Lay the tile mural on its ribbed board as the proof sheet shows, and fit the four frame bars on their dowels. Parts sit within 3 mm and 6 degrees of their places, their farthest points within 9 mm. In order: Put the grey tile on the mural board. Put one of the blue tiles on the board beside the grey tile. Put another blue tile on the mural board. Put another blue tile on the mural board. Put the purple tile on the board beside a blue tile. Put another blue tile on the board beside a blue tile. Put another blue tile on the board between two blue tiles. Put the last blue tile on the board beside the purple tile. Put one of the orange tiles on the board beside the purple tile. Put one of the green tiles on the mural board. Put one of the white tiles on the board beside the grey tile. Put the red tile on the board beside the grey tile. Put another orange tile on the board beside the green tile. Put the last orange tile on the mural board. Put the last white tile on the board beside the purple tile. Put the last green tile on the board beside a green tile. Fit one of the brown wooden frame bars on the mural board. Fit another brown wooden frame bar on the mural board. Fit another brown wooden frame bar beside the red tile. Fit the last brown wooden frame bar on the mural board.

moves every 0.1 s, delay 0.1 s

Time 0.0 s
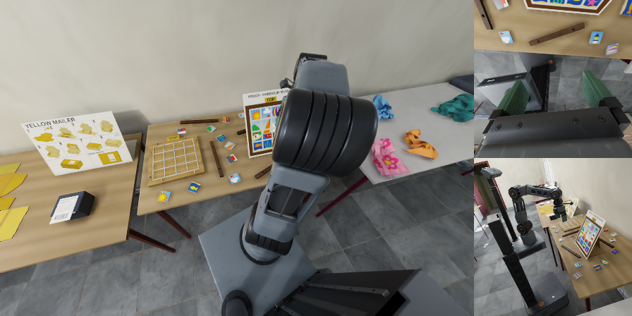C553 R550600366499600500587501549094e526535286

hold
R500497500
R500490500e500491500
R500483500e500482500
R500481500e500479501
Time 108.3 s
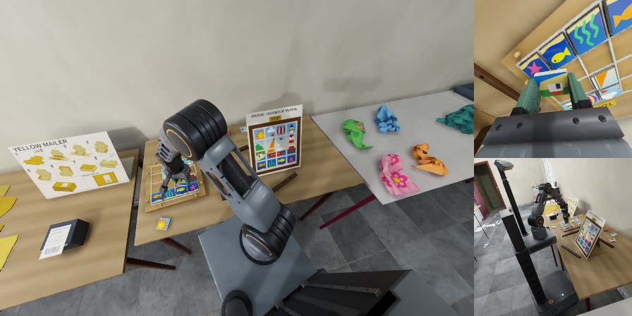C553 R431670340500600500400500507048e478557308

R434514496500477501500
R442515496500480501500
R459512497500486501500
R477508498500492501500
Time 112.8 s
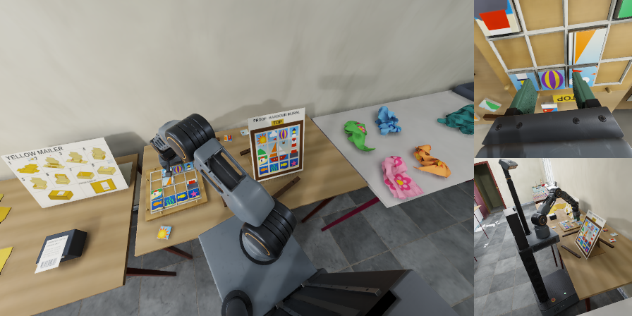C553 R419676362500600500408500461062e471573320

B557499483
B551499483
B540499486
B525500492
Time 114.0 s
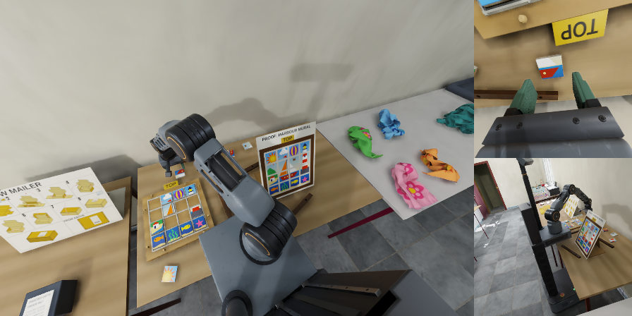C553 R419676362500600500408500461062e471573320

R503511501
R503510501500501500500
R502506500
hold
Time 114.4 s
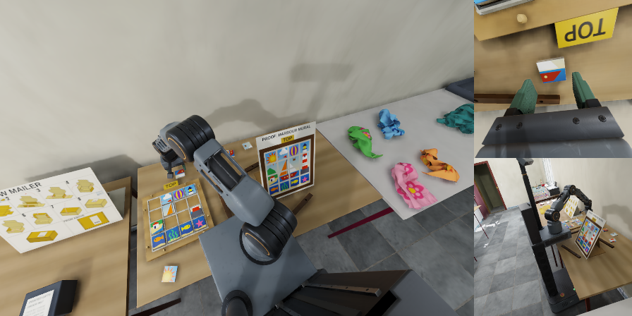C553 R421680362500600500408500462062e470575321

R500500500
hold
hold
R500508498
R500515496
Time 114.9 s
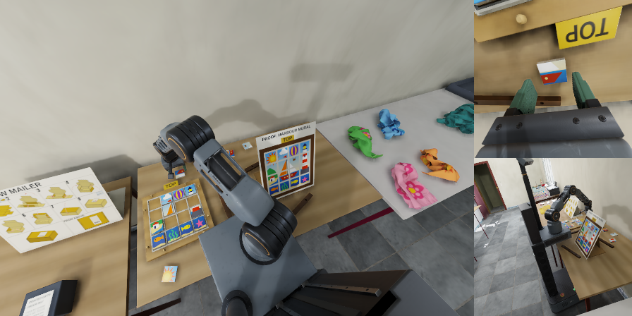C553 R420681362500600500408500462062e470575321

R500517497500501500500
R500514499500501500481
R501508500
R501504500
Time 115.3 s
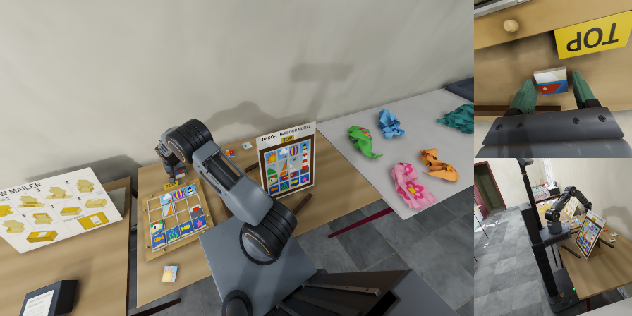C553 R421687361500600500407500463062e469578322

R500501500
hold
hold
hold
hold
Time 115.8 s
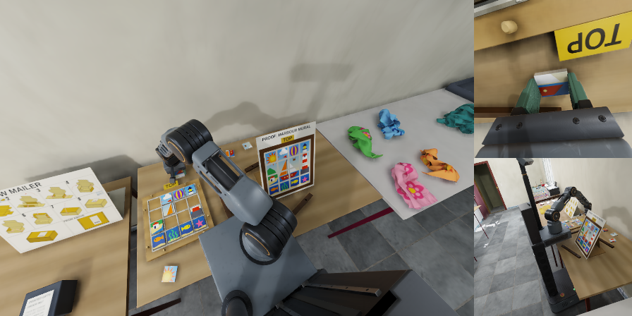C553 R421688361500600500407500463048e469579322

hold
R500494499500501500500
R500486497500503500500
R499478491500512500500
R498475484500521500500
R498477477500530500500
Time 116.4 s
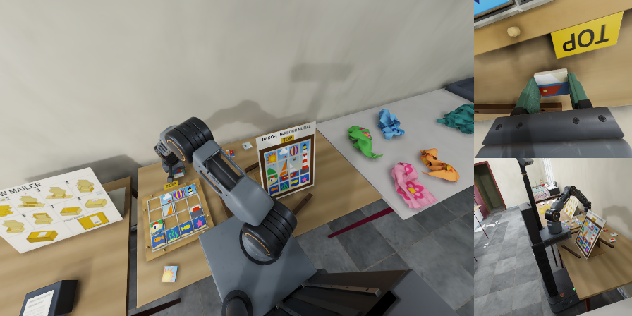C553 R421682359500600500405500470048e470575320

R498483472500536500500
R499491471500538500500
R500497472500539500500
R502500472499540500500
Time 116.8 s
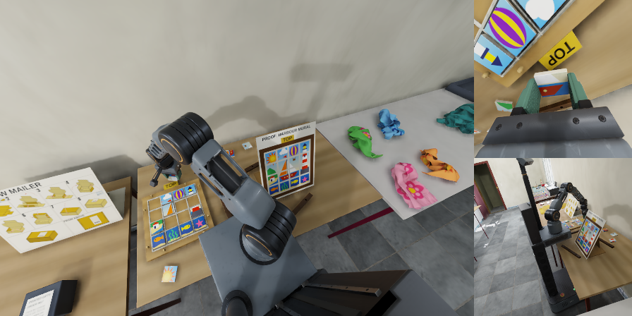C553 R420675349500600501402500519048e471567313

R503500472500540501500
R504500472500539501500
R504499473500539500500
R506500474499540500500
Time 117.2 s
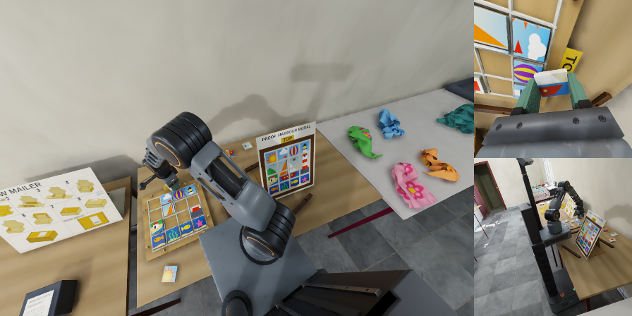C553 R421675337500600501428499570048e471562307

R507500474499540500500
R509500474500539500500
R510500474500539500500
R511500474500540501500
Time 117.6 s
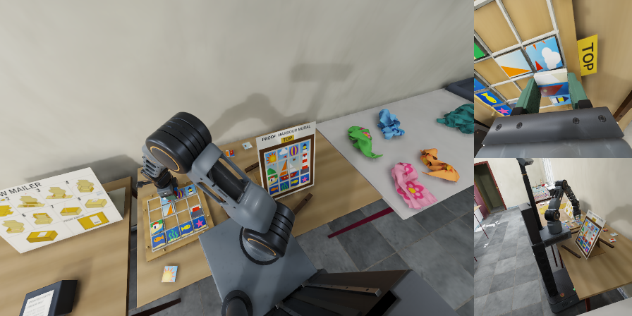C553 R425675324500600500485500599048e473558301

R512500475500540500500
R513500476499539500500
R514500476499539500500
R515501476500540500500
